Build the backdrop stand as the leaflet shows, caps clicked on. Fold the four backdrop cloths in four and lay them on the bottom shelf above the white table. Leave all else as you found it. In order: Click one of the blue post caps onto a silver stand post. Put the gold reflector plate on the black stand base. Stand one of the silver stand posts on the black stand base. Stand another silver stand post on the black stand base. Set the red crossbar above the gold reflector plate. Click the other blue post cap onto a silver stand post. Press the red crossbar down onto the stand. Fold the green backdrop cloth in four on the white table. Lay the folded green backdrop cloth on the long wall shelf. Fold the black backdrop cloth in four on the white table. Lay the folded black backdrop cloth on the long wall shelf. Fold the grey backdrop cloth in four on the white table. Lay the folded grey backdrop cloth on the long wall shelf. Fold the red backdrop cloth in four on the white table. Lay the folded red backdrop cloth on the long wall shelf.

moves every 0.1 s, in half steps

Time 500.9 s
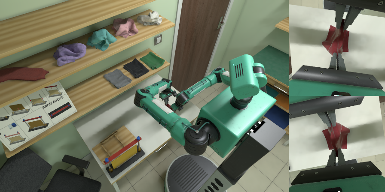C550 R559808473485597521583501556008e644750512 L547811490511598485418500443004e497713428

R502428490 L502428488
R501440492 L504442491e489464496
R501458492 L503458494
R501476496 L501476496
hold
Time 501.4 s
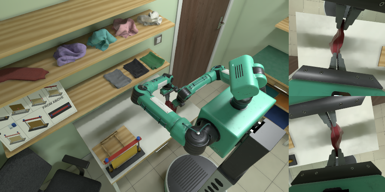C550 R559795472485597521583501556008e642747515 L547797488511598485418500443004e494705426

hold
hold
hold
hold
R501500496
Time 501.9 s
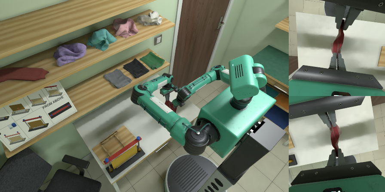C550 R559795472485597521583501556008e642747515 L547797488511598485418500443004e494705426

hold
hold
hold
hold
hold
